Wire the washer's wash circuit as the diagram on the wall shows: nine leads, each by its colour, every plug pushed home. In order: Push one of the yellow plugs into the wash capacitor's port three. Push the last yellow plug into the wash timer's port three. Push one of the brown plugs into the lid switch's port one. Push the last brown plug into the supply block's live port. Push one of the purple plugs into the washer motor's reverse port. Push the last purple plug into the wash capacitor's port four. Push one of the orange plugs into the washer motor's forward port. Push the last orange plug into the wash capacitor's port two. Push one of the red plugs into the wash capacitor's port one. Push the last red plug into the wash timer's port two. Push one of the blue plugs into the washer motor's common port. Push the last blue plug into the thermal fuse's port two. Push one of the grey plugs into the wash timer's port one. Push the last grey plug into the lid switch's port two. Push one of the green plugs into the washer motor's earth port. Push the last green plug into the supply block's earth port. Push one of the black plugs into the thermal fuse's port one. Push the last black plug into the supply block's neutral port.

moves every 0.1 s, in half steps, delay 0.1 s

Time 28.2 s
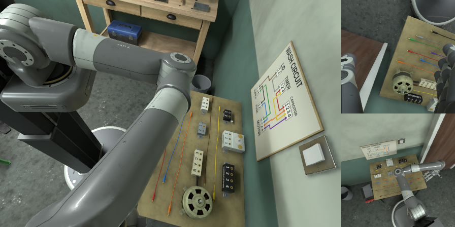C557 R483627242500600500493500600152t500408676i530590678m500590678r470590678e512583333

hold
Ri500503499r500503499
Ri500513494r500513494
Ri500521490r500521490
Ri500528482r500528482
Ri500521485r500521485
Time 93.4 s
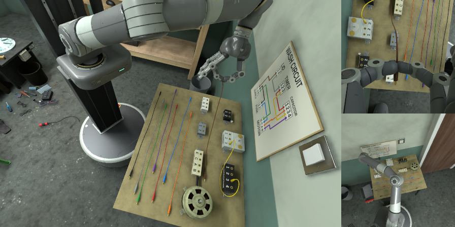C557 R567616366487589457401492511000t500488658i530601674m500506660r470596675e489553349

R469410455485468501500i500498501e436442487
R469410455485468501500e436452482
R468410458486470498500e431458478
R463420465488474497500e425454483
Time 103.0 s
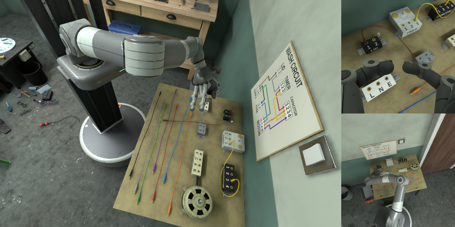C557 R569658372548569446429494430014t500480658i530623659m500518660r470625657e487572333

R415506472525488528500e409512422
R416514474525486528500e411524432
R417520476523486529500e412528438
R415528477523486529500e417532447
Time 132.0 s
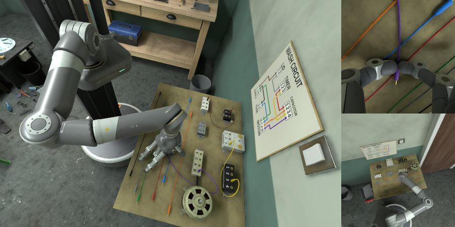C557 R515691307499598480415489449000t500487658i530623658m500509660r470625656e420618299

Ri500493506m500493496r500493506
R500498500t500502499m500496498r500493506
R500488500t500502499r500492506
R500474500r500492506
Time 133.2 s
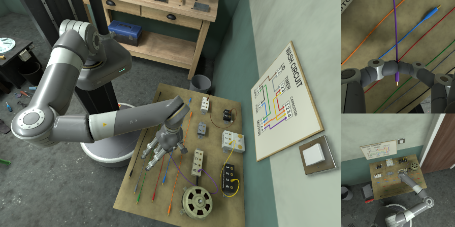C557 R515681307499598480415489449000t500488657i530616664m500507659r470609669e420610298

R531434496493508495500e528448498
R557432494488514493500e557446503
R580446490482520491500i500501499r500501500e580450508
R590452489477522489500r500501499e589448514
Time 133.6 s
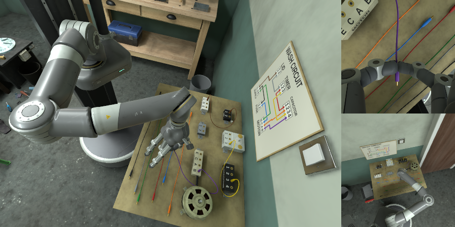C557 R523670306501597474411490455000t500488657i530616664m500507659r470610668e427601298

R590454488475522490500r500502499e590450521
R585460483475520490500i500503497r500502498e586460525
R582468476473516491500r500503498e583470529
R576476470469514491500i500505496e577482530
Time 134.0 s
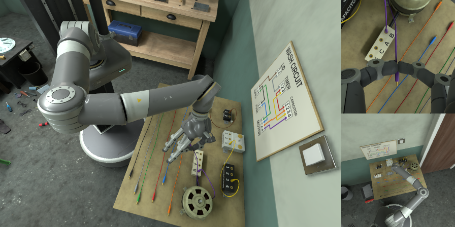C557 R543660303502591458404490473000t500488657i530614666m500507659r470612667e447590303

R571486463467512492500r500502499e569498529
R568494456467508492500e565508529
R563500452465504492500e558514528
R559506447463504493500e556522528
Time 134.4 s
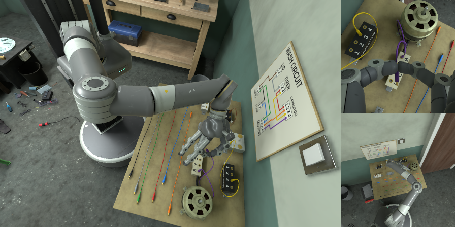C557 R559656295502578438402491485000t500488657i530616665m500507659r470615665e464588310

R558510445463504493500e554530529
R559510443462502494500e556534533
R557510443462502494500e558540536
R555512444462502496500e555546540
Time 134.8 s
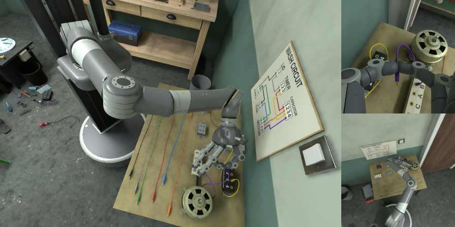C557 R573656282503558419401492491000t500488657i530617664m500507659r470615665e477594317

R553516448465502497500
R543526455467500496500
R533534462470498497500
R519546471475498499500
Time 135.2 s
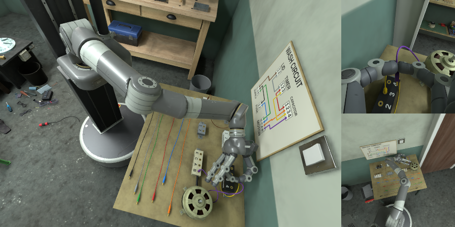C557 R585659271501536407400493496000t500488657i530617664m500507659r470615665e490604328

R510552480479498499500
R503536488487498500500
hold
hold
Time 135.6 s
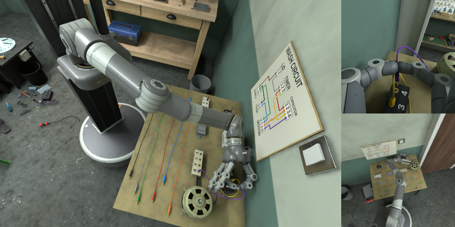C557 R588667266502521402400493496000t500488657i530617664m500507659r470615665e496614335

hold
hold
hold
R497502499i500502498r500499500
R496504497
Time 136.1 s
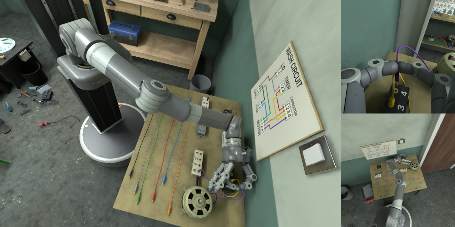C557 R588667266502521402400493496000t500488657i530617664m500507659r470614665e495614335

hold
hold
R502514499
R504526500r500501500
